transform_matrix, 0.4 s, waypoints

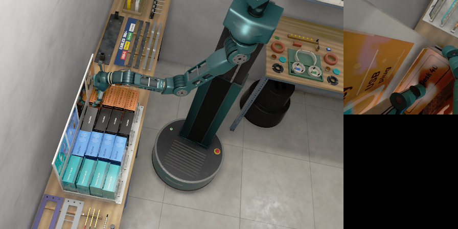R 354 -574 168, 15 -51 -85, -22 82 -53, 115, tips 0 35 135, 70 40 154, -70 41 152. Base. Camera 1152 6 1594, -52 -10 -85, -42 90 15
matrix: -0.964 -0.222 0.145 0.354 -0.266 0.817 -0.511 -0.574 -0.005 -0.532 -0.847 0.168; gripper: 0.115; thumb: 0.000 0.035 0.135; index: 0.070 0.040 0.154; middle: -0.070 0.041 0.152
base: 0.000 0.000 0.000

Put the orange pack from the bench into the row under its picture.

matrix: -0.964 -0.223 0.146 0.352 -0.266 0.816 -0.512 -0.572 -0.005 -0.533 -0.846 0.219; gripper: 0.118; index: 0.074 0.043 0.150; middle: -0.070 0.041 0.151
